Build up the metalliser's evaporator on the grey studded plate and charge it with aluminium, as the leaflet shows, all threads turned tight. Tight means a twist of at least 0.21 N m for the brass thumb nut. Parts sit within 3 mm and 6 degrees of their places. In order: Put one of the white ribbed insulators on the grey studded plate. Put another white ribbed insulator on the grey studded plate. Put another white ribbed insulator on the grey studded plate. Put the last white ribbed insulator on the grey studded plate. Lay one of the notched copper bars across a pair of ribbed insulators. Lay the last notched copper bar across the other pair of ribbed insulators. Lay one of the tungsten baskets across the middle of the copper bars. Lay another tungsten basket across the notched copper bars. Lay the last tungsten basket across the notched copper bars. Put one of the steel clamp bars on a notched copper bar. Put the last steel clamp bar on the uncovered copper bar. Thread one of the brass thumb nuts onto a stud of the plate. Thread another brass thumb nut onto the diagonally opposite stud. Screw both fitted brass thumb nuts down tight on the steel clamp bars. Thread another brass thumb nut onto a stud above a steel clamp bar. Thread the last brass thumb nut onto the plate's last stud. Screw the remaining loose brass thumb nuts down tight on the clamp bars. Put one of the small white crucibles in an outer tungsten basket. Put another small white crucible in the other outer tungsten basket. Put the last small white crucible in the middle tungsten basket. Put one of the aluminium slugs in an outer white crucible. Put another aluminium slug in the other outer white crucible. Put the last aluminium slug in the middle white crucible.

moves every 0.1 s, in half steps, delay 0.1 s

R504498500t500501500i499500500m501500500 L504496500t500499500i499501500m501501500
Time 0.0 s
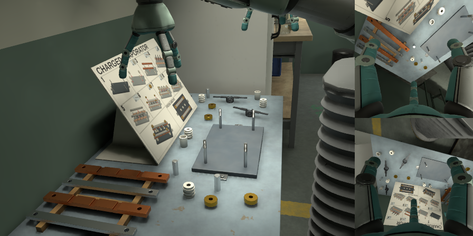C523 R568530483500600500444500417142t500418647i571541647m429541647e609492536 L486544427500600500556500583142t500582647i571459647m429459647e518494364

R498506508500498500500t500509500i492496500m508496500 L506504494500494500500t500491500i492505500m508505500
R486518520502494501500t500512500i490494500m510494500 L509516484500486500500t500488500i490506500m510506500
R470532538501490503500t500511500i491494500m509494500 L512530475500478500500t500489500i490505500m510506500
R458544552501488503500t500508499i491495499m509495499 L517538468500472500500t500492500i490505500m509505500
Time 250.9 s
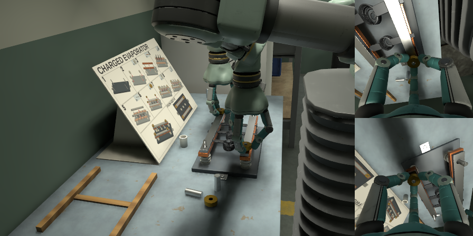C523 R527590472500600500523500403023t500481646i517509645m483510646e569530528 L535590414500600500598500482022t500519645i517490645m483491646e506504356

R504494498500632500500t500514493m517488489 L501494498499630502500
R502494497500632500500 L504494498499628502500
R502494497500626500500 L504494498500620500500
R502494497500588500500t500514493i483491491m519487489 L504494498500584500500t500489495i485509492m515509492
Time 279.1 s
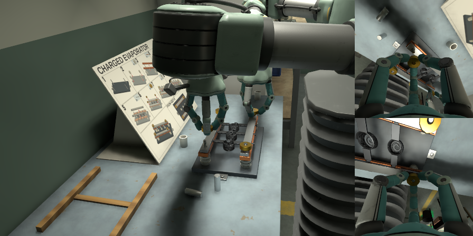C523 R551589465500600500556500583022t500479646i516509645m484509646e572519530 L513580423500600500417500556022t500519646i517491645m483490646e504516354

hold
L501498498
L498502496
Ri479489487m522489487 L494504494
L494508494
L494508494
L496510495
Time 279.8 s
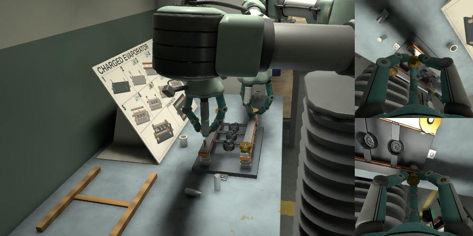C523 R551589465500600500556500583022t500479646i516509645m484509646e572519530 L512581423500600500417500556022t500519646i517491645m483490646e504516353

L498510499
L500510500
L502510501
L503510499
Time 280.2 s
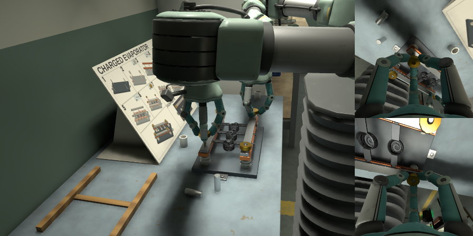C523 R551589465500600500556500583022t500479646i516509645m484509646e572519530 L511584422500600500417500556022t500519646i517491645m483490646e504518352

L503512499
L503512499
L503512499
L503510499
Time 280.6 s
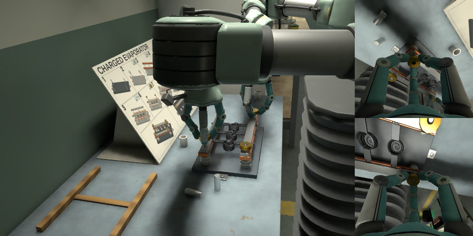C523 R551589465500600500556500583022t500479646i516509645m484509646e572519530 L511586422500600500417500556022t500519646i517491645m483490646e504519353

L503510499
L503508499
hold
L503500499
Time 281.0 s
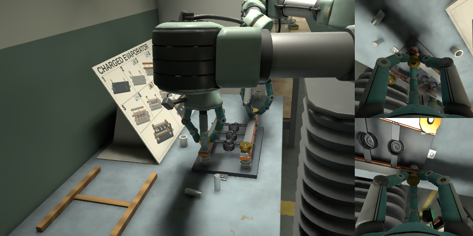C523 R551589465500600500556500583022t500479646i516509645m484509646e572519530 L511589422500600500417500556022t500519646i517491645m483490646e504521353

hold
hold
L503498499500546500500t500485493i480510489m518513489
R503500499500506500500t500516492i481489489m521490488 L503498499500590500500t500486493
R503498499499542502500 L503498499500624500500i482510490m517512490
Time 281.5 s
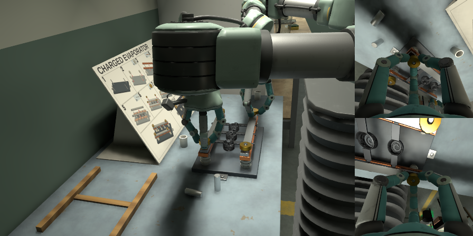C523 R551589465500600500556500583022t500479646i516509645m484509646e572519530 L511589422500600500420500560022t500519646i516491645m483490646e504521353

R503498499499582502500t500515493i482490490m520491489 L502498501502630501500m517510490
R503498499500612500500 L502498501502632501500t500487494i483510491
R503500499500622500500 L504498500500632500500
R502498501500624500500m519490490 L503498499499632502500
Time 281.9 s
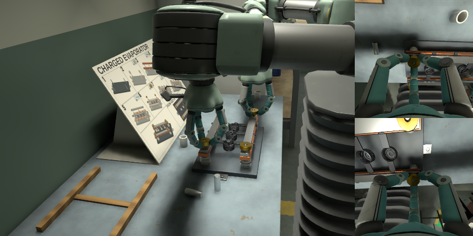C523 R551589465500600500584501555023t500479646i517509645m484509646e572522531 L511589422500600501485499599022t500519646i516490645m483491646e504516353

R502498501500624500500 L503498499499632502500
R502498501500624500500t500514493i482491490 L503498499500632500500m517510491
R502498501500624500500m519490489 L503498499500632500500
R502498501500624500500t500513494i484491491 L503498499500632500500
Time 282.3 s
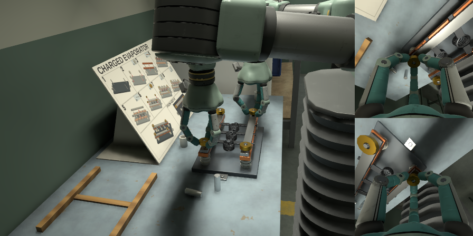C523 R551589464500600500598500482023t500480646i516509645m484509646e572528531 L511589422500600501561500579022t500519646i516491646m483491646e505511354

R503498502500624500500i484490491 L503498499500632500500
R503498502500624500500 L503498499499632502500
R503498502500624500500 L503498499499632502500
R503498502500624500500 L503498499502632501500
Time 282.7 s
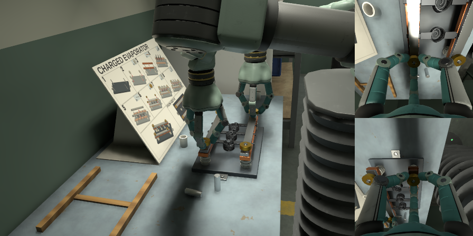C523 R551589464500600499559500419023t500480645i516510645m483510646e573535531 L511589422500600500599500510022t500519646i516491646m483490646e506507355

R503498502501624498500 L503498499500630500500
R503498502501624498500 L503498499500630500500
R503498502501616498500 L503498499499624502500i484510491m516509491
R503498502500582500500 L503498499499588502500
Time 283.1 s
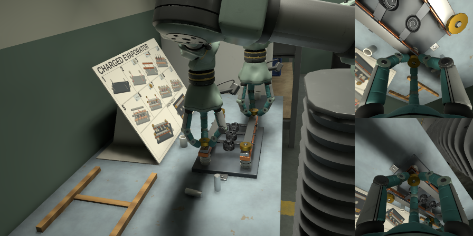C523 R551589464500600500487500401023t500481645i516510646m483511646e573542530 L511589422500600501576500436022t500519646i516490646m483490646e507504356

Rt500510495m518489490
R504498500502512501500 L503498499500512500500
hold
hold
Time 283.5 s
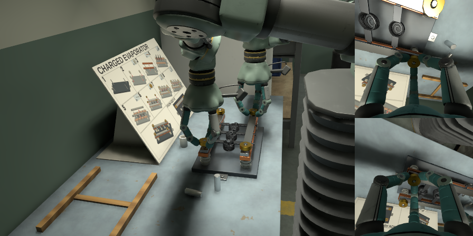C523 R551589465499600499453499412023t500481645i517511646m484511646e573546529 L511589422500600500546500411022t500519646i516491646m483490646e507502357

R504500500501484498500t500508497i487492494m514491493 L502500501500486500500t500491496i488508494m512507494
R504502500501464498500t500503499i495497498m505497498 L502502501500466500500t500497499i496503498m504502498
R503502502501428498500t500499500i501500500m500501500 L503502499500428500500t500501500i500499500m499500500
R503500502501398498500t500498500i503500500m499502500 L503502499500396500500t500502500i501498500m498499500
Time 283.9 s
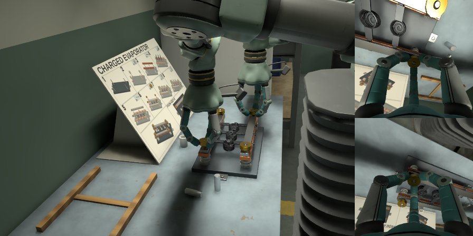C523 R551589464500600500459500409024t500480645i516511646m483510646e572545529 L511589422500600500553500415023t500520646i517492646m483490646e507503357

R502500501501378498500t500497500i504501500m498502500 L503500499500374500500t500503500i502497500m497499500
R503498499501370498500t500497500 L502500501500366500500i502498500
R504498498500370500500t500499500m500502499 L503498499500364500500m498500500
R505498496498370499500m502503499 L502498497500364500500m499500500
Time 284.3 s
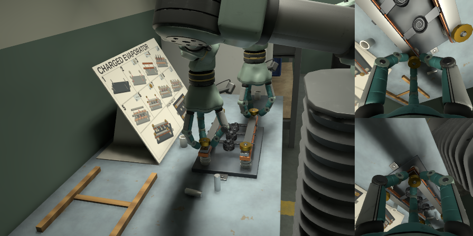C523 R551589465500600501534501406031t500477645i520512646m477509647e572537531 L511590423500600500598500478030t500523646i519489646m480488646e506507356

R505498496498370499500m504506499 L502496497500366500500
R502496497500370500500m503503500 L502496497500366500500i501499500
R501496498500370500500i501500500m500502500 L503498499500366500500t500502500i502499500m499499500
R501496498500370500500m499500500 L500498500500364500500
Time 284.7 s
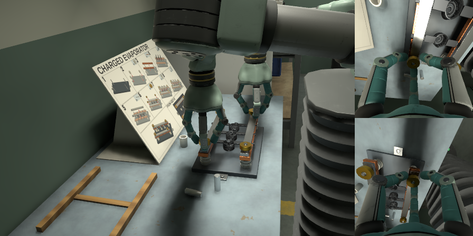C523 R551590465500600500586500449031t500478645i520513646m480513646e572532531 L511589422500600500588500548031t500523646i520488646m479488646e505509355

R501498498500370500500 L501498498500364500500
R501498498500370500500 L501496498502364501500i501499501
R503498499500370500500e499458497 L504498498502366501500t500501501
R503496499498372499500 L504498498500366500500m499500501
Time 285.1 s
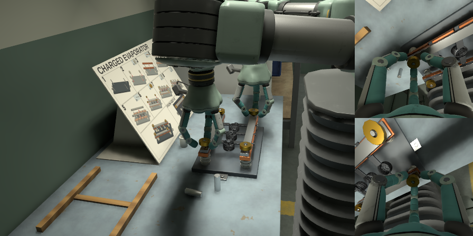C523 R551590465500600501596500527032t500477646i521513646m479513646e572525531 L511589422500600500523500597034t500525646i522487646m478487646e505513354

R503496499498372499500 L503498499500366500500
R504498498498372499500t500501499 L502498501500366500500
R501498498500370500500 L503498499500366500500
R503498499500370500500 L501498498500364500500
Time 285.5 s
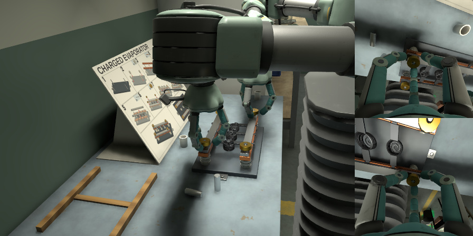C523 R551589465500600500549500587033t500477646i521513646m479513646e572518530 L511589422500600500444500583036t500526647i522487647m477487647e504518353

R501496498500370500500 L501498498500364500500
R503496499500372500500 L501498498500364500500
R501498498500372500500 L503498499500366500500
R503498499500372500500m499500500 L503498499500366500500e500546500
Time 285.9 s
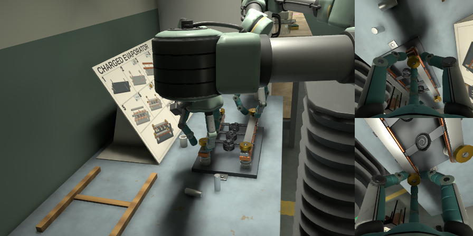C523 R551589465500600500472500596032t500477645i521513646m479513646e571512529 L511589422500600500401500515036t500526647i522487647m477487647e504524352

R501498498500370500500t500500501 L503498499500366500500
R501496498500370500500t500498501i501500500 L502498497500366500500
R501498498500370500500 L501498498500366500500
R503498499501372498500t500498501 L501498498500366500500
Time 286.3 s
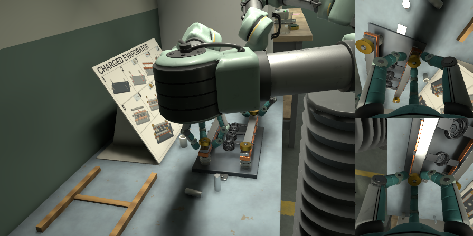C523 R551589465500600500412500547033t500477646i521513646m478513646e571506527 L511589422500600500422500438036t500526647i522487647m477487647e504531352

R503498499501372498500t500498501m499500501 L503498499500364500500
R501496498501378498500 L503498499500372500500
R501496498498414499500 L503498499500412500500
L503498499500456500500
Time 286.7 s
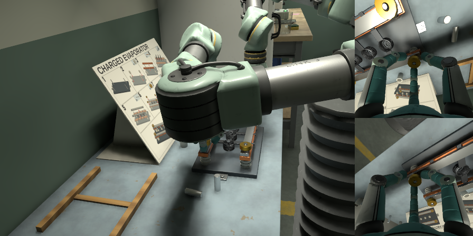C523 R551590465500600501404501472036t500474647i522513646m478514647e570501525 L511589422500600500492500400036t500526647i522487647m477487647e504538353

R503498499
hold
hold
R502498497502514501500t500504500i497498501m504497500 L501496498502516501500t500495500i496503500m505502500
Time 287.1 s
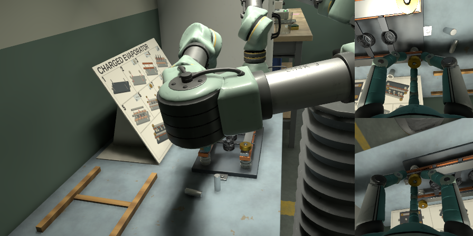C523 R551589465500600500411500454036t500474647i522513646m477514647e570500525 L511590422500600500512500401036t500526647i522487647m477487647e505540353

R500498496502534501500t500505500m505497500 L500496496502534501500t500494500i495503500m505503500
R500498496500570500500t500505500i496498501m505497500 L500496496502570501500t500494500m505503500
R501498498499600502500t500503499i496498498m504497498 L502496497500602500500t500495498i494504497m506504497
R503498499499620502500t500508497i489494495m511493495e506524513 L503496499499624502500t500492496i490506494m511506494
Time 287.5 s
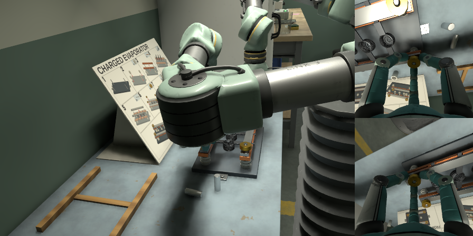C523 R551589464500600501404500471028t500479647i519511647m481511647e570501525 L511589422500600501493501400027t500521647i519489647m481489647e504538352

R503498499500626500500t500509496i488493494m512492494 L502496501499630502500t500495497i492505496m509504496
R503498499500628500500t500510496i487493494m512492494 L503496499499632502500t500492497i491506496m511504496
R503496499500630500500t500511495i486493493m513492493 L501494498500632500500t500489496i487508494m515506494
R503498499502630501500 L501496498500632500500t500486494i483510491m518508491
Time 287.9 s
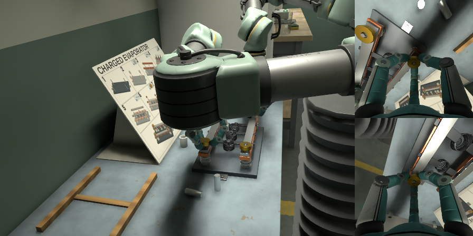C523 R551590464500600500410500544024t500480646i518510646m483510646e571506527 L511590422500600500425500433024t500520646i517490646m482491646e504532352

R503496499502630501500t500510496m512492494 L503496499500632500500t500487494i485510492m517507491
R503496499502628501500i487494494m511492494 L503496499500632500500t500490496i487509494m515506493
R503496499499628502500 L503496499500632500500t500492496i489508495m513505494
R503496499499628502500 L503496499499632502500t500492497i490507495m512504495
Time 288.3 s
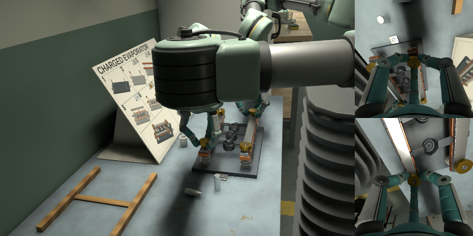C523 R551590464500600501469500595024t500480646i518509646m484510646e571512528 L511590422500600500400500508023t500519646i517490646m483491646e504525352

R503498499499630502500 L503496499499632502500t500493497i491506496m510503496
R503498499500630500500t500510496m511493495 L503496499499632502500t500494497i492506496
R503496499500630500500t500509496i488495495m510494495 L501496498500632500500t500494498i493505497m509502497
R503496499500628500500i489495495 L501496498500632500500t500495498i494505497m508502497
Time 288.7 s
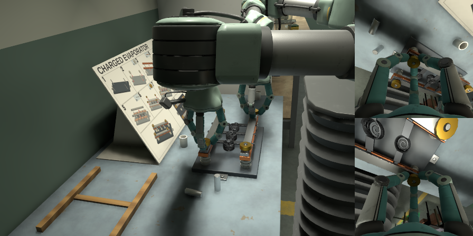C523 R551590464500600500546500589023t500480646i517509646m483510646e571518530 L511589422500600500437500578023t500519646i517490647m483491646e504519353

R503496499502628501500 L501496498500632500500
R503498499502628501500 L503496499500632500500t500495498m508501497
R503496499500628500500i490495495m510494495 L503496499500632500500t500496498i495504497m507501497
R503496499500628500500 L501496498502632501500i495504498
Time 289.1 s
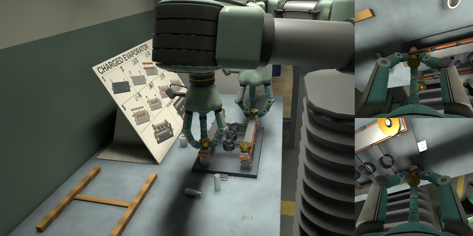C523 R551590464500600500595500531024t500480646i517509646m483510646e571525531 L511589422500600500513500599024t500520647i517490647m483490647e505514354

R503496499500630500500e499530497 L501496498502632501500
R503496499500630500500 L501496498500632500500t500495498i494504497m508502497
R503496499500630500500 L503496499499632502500t500493497i492505496m509503496
R503496499500628500500 L503496499499632502500m510503496
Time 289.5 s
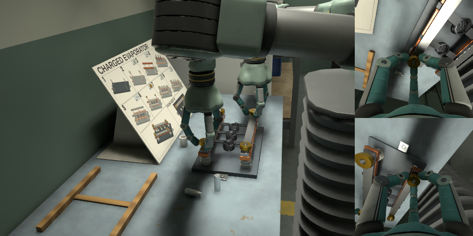C523 R551590464500600500589500454024t500480646i517510646m483510646e572531531 L511589422500600501581500559024t500520646i518490647m483490647e505509355

R503496499500628500500 L503496499500632500500
R503496499500628500500t500510496i490494495m512493494 L503496499500632500500i491506496
R503496499500628500500 L503496499500632500500t500493497
R503496499500628500500 L503496499500632500500m511504495
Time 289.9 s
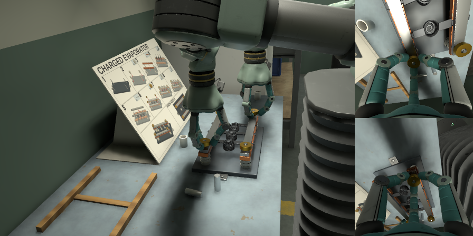C523 R551590465500600500530500404024t500481646i517510646m483510646e572538531 L511590422500600500598500483024t500520646i517490646m483490646e506506356

R503496499500622500500 L503496499500626500500
R504496498500586500500 L503494499500588500500
Rt500508496i490494495m510493495
R504496498502512501500 L503496499500512500500
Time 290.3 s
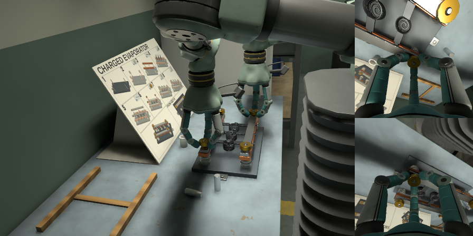C523 R551590465500600500459500409024t500481646i517510646m483511646e573545529 L511590422500600500561500421023t500520646i517490647m483490646e507503357

hold
hold
R503496499t500509496i490493495m511492494
Ri489493495m512492494
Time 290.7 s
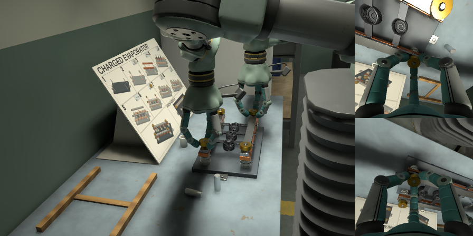C523 R551590465500600500454500411024t500481646i517510646m483510646e572545529 L511590422500600500557500418023t500520646i517490647m483490646e507503357

L503494499
Ri489493494
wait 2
R503494499498486499500t500505498i495496497m506496497 L504492500499486502500t500496499i495503498m505502498
R503492499498466499500t500501500i500500501m501500500 L504492500499466502500t500499500i499500500m501500500
R503492499498430499500t500498500i501501500m499501500 L504492500500430500500t500502500i501499500m499499500
R503494499500400500500t500497500i503501500m498502500 L505494499502398501500t500503500i502498500m498499500
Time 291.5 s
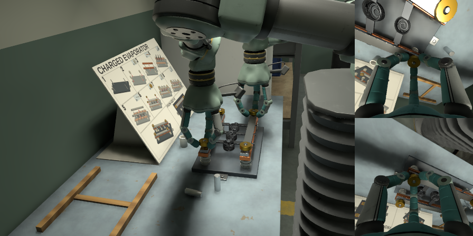C523 R551589465500600500466500406026t500480646i518511647m481510647e572544529 L511589422500600500566500425025t500521647i518490647m482489647e507503357

R503496499500380500500t500496499i503501499m497502499 L504496498502376501500t500503499i504498499m497499499
R503498499500372500500t500497500i503501500 L502498497500370500500i504498500
R501498498500370500500 L501500498501368498500t500502500m498500499
R501498498500370500500t500499500i502501500m499501500 L501500498501368498500t500501500
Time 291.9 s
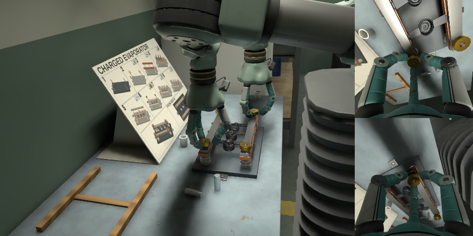C523 R551589465500600500536500407032t500476646i521512646m479512646e572538531 L511589422500600500599500489032t500524646i521488646m479488646e506505356

R501498498500372500500t500499500 L501498498500368500500t500501500i501499500m499499500
R502496497499372502500t500498500 L502498497500368500500t500501500
R504496498499372502500 L503498499500368500500
R503496499500370500500t500499501 L503498499502368501500
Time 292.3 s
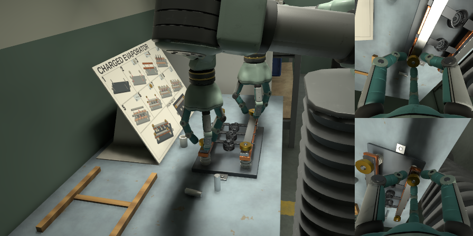C523 R551589464500600500595500470035t500474646i522513646m478513646e572529531 L511589422500600500570500572035t500525646i522487647m478487646e505510355

R503498499500370500500 L503498499502368501500
R501498498500370500500 L502498497500368500500
R501498498500372500500 L501498498500368500500
R501498498500372500500 L501498498500368500500
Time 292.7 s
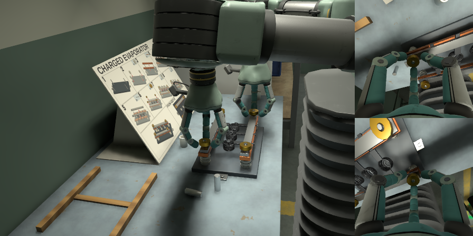C523 R551589465500600500593500538035t500474647i522513646m478513646e572524531 L511589422500600500506500600035t500525646i522487647m478487646e505513354

R501498498500372500500 L501496498500368500500
R503496499498372499500 L503498499502368501500
R503496499500370500500 L503498499502368501500
R503496499500370500500 L503498499500368500500
